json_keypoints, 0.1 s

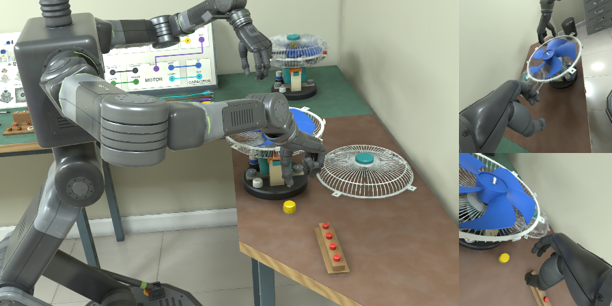R 460 -329 127, 0 0 -100, 93 37 0, 44, tips 15 17 124, 24 76 125, 6 77 125, -10 40 66, -21 39 59. L 489 93 228, 0 0 -100, -37 93 0, 37, tips 15 -21 124, 24 -72 125, 6 -73 125, -10 -40 66, -21 -39 60. Camera 110 -1194 688, 19 86 -47, 96 -26 -7
{"right": {"points": [459.9, -329.5, 246.7, 430.1, -341.1, 126.6, 489.8, -317.2, 126.7], "thumb": [14.9, 17.2, 124.2], "index": [23.7, 76.3, 125.2], "middle": [5.8, 76.8, 124.7], "ring": [-9.7, 40.3, 65.7], "little": [-21.3, 38.6, 59.2]}, "left": {"points": [489.2, 92.8, 348.1, 478.8, 119.0, 228.1, 500.0, 66.4, 228.2], "thumb": [14.9, -20.6, 123.9], "index": [23.6, -72.1, 125.3], "middle": [6.0, -72.5, 124.9], "ring": [-9.7, -40.0, 65.8], "little": [-21.4, -38.8, 59.8]}}

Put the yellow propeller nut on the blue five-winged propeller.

{"right": {"points": [460.3, -326.6, 192.2, 429.7, -338.9, 72.2, 490.5, -313.3, 72.3], "thumb": [14.9, 16.0, 124.6], "index": [23.7, 76.9, 125.8], "middle": [5.8, 77.0, 125.2], "ring": [-9.7, 40.4, 65.7], "little": [-21.0, 38.4, 58.5]}, "left": {"points": [489.1, 93.0, 348.2, 478.6, 119.1, 228.1, 499.8, 66.5, 228.3], "thumb": [14.7, -20.2, 124.0], "index": [23.4, -71.4, 125.1], "middle": [6.0, -72.6, 124.9], "ring": [-9.8, -40.0, 65.7], "little": [-21.2, -38.7, 59.9]}}
